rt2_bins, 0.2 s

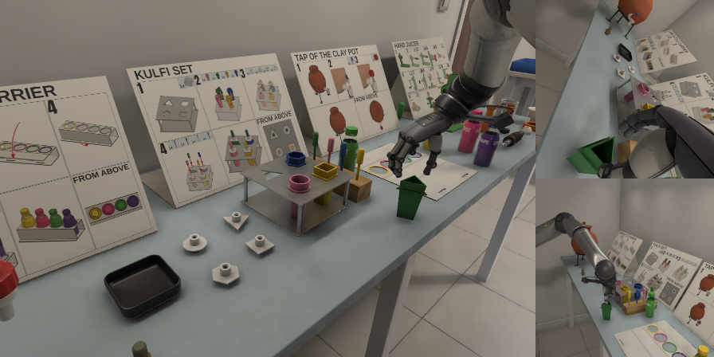R 137 -605 107, 0 0 -100, 98 17 0, 47, tips 13 9 104, 20 70 105, 5 69 106, -8 33 55. Base. Camera 389 27 399, 5 -89 -46, -100 -6 2

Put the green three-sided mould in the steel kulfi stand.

0 127 128 120 128 128 126 133 128 131 128 128 124 128 128 125 128 128 128 128 128 128 128
